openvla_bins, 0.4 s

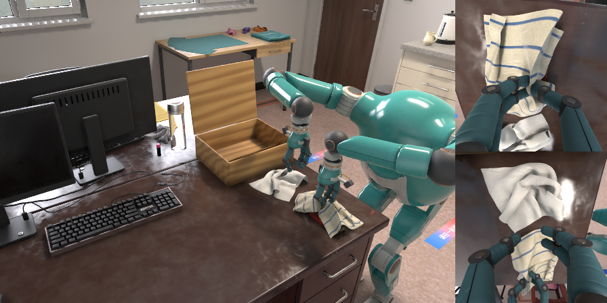R 249 54 1276, -1 86 51, 82 -29 49, 32, tips 0 -25 146, 12 24 147, -12 24 146. L 330 172 1179, -2 86 51, -81 29 -51, 0, tips 0 5 142, 12 -8 145, -12 -8 145. Base. Camera 810, 1 -86 -51

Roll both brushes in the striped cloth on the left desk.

126 131 122 128 128 128 88 128 124 128 128 132 128 128 131 128 140 107 122 128 128 128 0 128 127 128 128 129 128 128 129 128 128 128 128
